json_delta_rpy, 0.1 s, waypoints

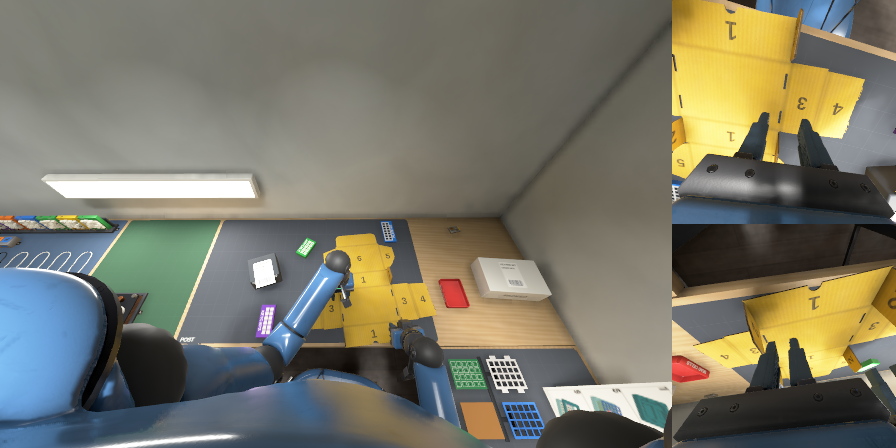R 343 -160 89, 47 16 -87, -25 97 4, 18. L 416 48 109, -6 -5 -100, -24 97 -4, 42. Base. Camera 105 12 925, 62 10 -78, 16 -99 0

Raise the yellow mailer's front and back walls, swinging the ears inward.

{"right": {"position": {"x": 0.9, "y": -18.7, "z": 12.3}, "rotation": {"roll": 2.2, "pitch": -12.5, "yaw": -0.4}, "grip": 0.45}, "left": {"position": {"x": 69.6, "y": 26.0, "z": -2.6}, "rotation": {"roll": 0.4, "pitch": 3.3, "yaw": 0.0}}}
